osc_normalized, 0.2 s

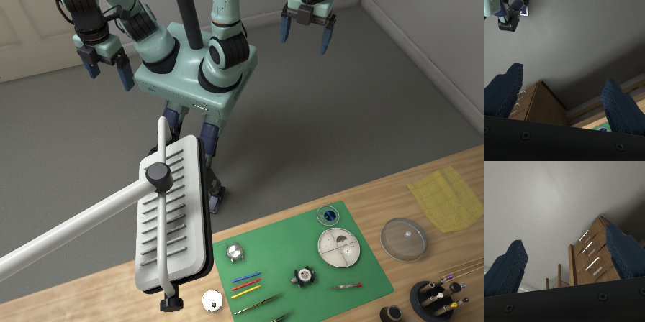R 295 34 188, 0 0 -100, 0 100 0, 94. L 15 432 231, 0 0 -100, 0 100 0, 94. Camera 782 622 828, -51 -24 -82, -43 90 0

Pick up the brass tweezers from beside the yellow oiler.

[0.000, 0.000, 0.000, 0.000, 0.000, 0.000, -1.00, 0.000, 0.000, 0.000, 0.000, 0.000, 0.000, -1.00]
